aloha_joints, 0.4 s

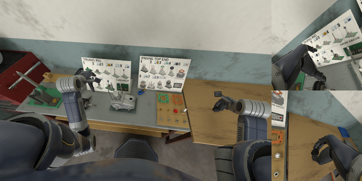R joints 101 40 -76 111 26 -82 27, 389 -471 202, 0 0 -100, 79 -61 0, 21, tips 15 27 124, 24 63 125, 6 64 125, -10 43 56, -22 42 51. L joints 49 15 -29 122 9 -85 0, 463 336 257, 22 7 -97, -94 -25 -23, 96, tips 15 12 123, 23 -102 126, 6 -106 125, -10 -40 66, -21 -39 60. Torso joints 660. Base. Camera 104 9 730, 56 6 -82, 11 -99 0
[0.864, 0.267, -0.504, 2.135, 0.165, -1.482, 0.005, 1.00, 0.015, 0.012, 0.123, 0.023, -0.102, 0.126, 0.006, -0.106, 0.125, -0.010, -0.040, 0.066, -0.021, -0.039, 0.060, 1.771, 0.702, -1.324, 1.943, 0.455, -1.433, 0.472, 0.22, 0.015, 0.027, 0.124, 0.024, 0.063, 0.125, 0.006, 0.064, 0.125, -0.010, 0.043, 0.056, -0.022, 0.042, 0.051, 0.660, 0.000, 0.000, 0.000]

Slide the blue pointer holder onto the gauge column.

[0.863, 0.267, -0.504, 2.136, 0.165, -1.483, 0.005, 1.00, 0.015, 0.013, 0.123, 0.023, -0.106, 0.124, 0.006, -0.106, 0.126, -0.010, -0.040, 0.066, -0.022, -0.039, 0.059, 1.772, 0.703, -1.324, 1.942, 0.456, -1.433, 0.472, 0.07, 0.015, 0.042, 0.120, 0.023, 0.057, 0.123, 0.006, 0.055, 0.122, -0.010, 0.044, 0.056, -0.021, 0.041, 0.051, 0.660, 0.000, 0.000, 0.000]
